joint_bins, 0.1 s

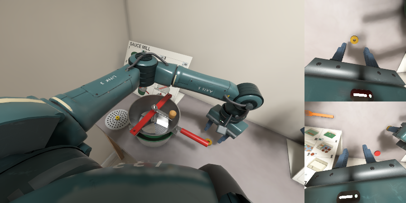R joints 110 59 -96 105 -77 98 -144, 433 -284 219, 0 0 -100, -18 98 0, 44. L joints 88 0 -96 82 -91 85 53, 419 -80 66, 0 2 -100, 49 87 2, 54. Torso joints 428. Base. Camera 101 38 479, 63 33 -70, 47 -88 0

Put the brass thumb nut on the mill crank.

128 128 128 128 128 128 128 103 125 128 126 130 125 125 130 125 128 128 128 128
